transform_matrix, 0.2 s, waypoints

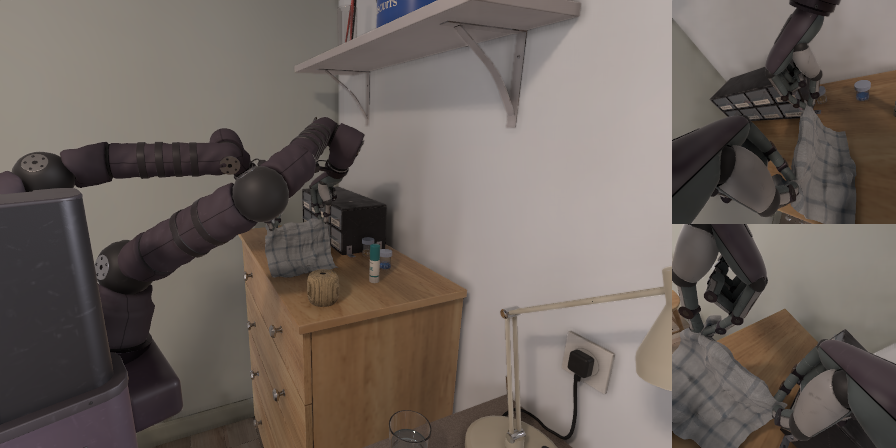R 55 -714 140, 0 -3 -100, 100 -8 0, 0, tips 11 35 139, 16 48 142, 7 37 66, -9 36 58, -23 36 52. L 97 -576 137, -15 -5 -99, -35 94 0, 0, tips 14 -33 140, 15 -46 142, 7 -37 65, -10 -36 57, -23 -35 52. Camera -785 -61 410, 74 -62 -26, -64 -77 0
right matrix: 0.083 0.997 -0.002 0.055 0.996 -0.083 -0.025 -0.714 -0.025 0.000 -1.000 0.140; gripper: 0.000; thumb: 0.011 0.035 0.139; index: 0.016 0.048 0.142; middle: 0.007 0.037 0.066; ring: -0.009 0.036 0.058; little: -0.023 0.036 0.052
left matrix: -0.925 -0.349 -0.152 0.097 -0.345 0.937 -0.054 -0.576 0.161 0.003 -0.987 0.137; gripper: 0.000; thumb: 0.014 -0.033 0.140; index: 0.015 -0.046 0.142; middle: 0.007 -0.037 0.065; ring: -0.010 -0.036 0.057; little: -0.023 -0.035 0.052

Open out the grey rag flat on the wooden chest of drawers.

right matrix: -0.022 1.000 0.001 0.099 0.997 0.022 -0.068 -0.726 -0.068 0.000 -0.998 0.106; thumb: 0.016 0.044 0.137; index: 0.017 0.037 0.137; ring: -0.009 0.036 0.059; little: -0.023 0.035 0.053
left matrix: -0.899 -0.417 -0.138 0.141 -0.411 0.909 -0.066 -0.588 0.153 -0.002 -0.988 0.103; thumb: 0.016 -0.051 0.134; index: 0.018 -0.027 0.132; ring: -0.009 -0.036 0.058
